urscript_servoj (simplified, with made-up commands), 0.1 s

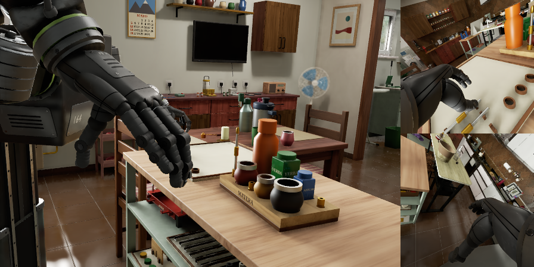R joints 71 115 -56 133 87 -65 35, 353 -422 314, 2 1 -100, 98 -18 2, 81, tips 13 -17 100, 18 95 101, 3 95 102, -10 96 99, -24 93 82. L joints 100 130 -115 86 138 -43 -50, 224 644 124, 29 -26 -92, -93 -32 -20, 36, tips 12 -15 104, 20 -63 105, 5 -63 105, -8 -34 56, -18 -33 50. Torso joints 795. Base. Camera 458 -749 426, -11 97 -21, 99 12 4
right: servoj([1.2430, 2.0028, -0.9766, 2.3176, 1.5164, -1.1264, 0.6193])
right: rq_move(0)
right: set_thumb([0.013, -0.017, 0.100])
right: set_index([0.018, 0.095, 0.101])
right: set_middle([0.003, 0.095, 0.102])
right: set_ring([-0.010, 0.096, 0.099])
right: set_little([-0.024, 0.093, 0.082])
left: servoj([1.7379, 2.2746, -2.0011, 1.4930, 2.4079, -0.7546, -0.8691])
left: rq_move(142)
left: set_thumb([0.012, -0.015, 0.104])
left: set_index([0.020, -0.063, 0.105])
left: set_middle([0.005, -0.063, 0.105])
left: set_ring([-0.008, -0.034, 0.056])
left: set_little([-0.018, -0.033, 0.050])
set_torso([0.795])
set_base([0.000, 0.000, 0.0000])

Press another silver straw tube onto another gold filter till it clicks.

right: servoj([1.2429, 2.0031, -0.9771, 2.3183, 1.5149, -1.1258, 0.6202])
right: set_thumb([0.013, -0.017, 0.099])
right: set_index([0.018, 0.095, 0.100])
right: set_middle([0.003, 0.096, 0.102])
right: set_ring([-0.010, 0.095, 0.099])
left: servoj([1.9159, 2.2920, -2.1084, 1.2481, 2.5175, -0.8615, -0.9126])
left: rq_move(140)
left: set_index([0.021, -0.063, 0.105])
left: set_ring([-0.008, -0.034, 0.055])
set_base([0.000, 0.000, -0.0002])
